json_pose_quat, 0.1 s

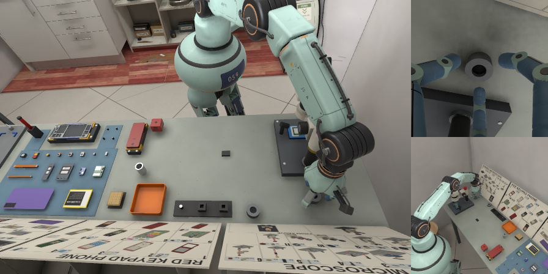R 636 -239 851, 0 0 -100, -87 -49 0, 54, tips 0 -35 146, 30 17 147, -30 17 146. Base. Camera 682 -597 1514, -52 33 -79, 67 74 -13
{"arm": {"position": [0.636, -0.239, 0.851], "rotation": [0.002, -0.862, 0.507, -0.001], "gripper": 0.054, "thumb": [0.000, -0.035, 0.146], "index": [0.030, 0.017, 0.147], "middle": [-0.030, 0.017, 0.146]}, "base": [0.000, 0.000, 0.000]}

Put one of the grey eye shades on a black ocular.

{"arm": {"position": [0.636, -0.239, 0.841], "rotation": [0.001, -0.862, 0.506, -0.001], "gripper": 0.053}}
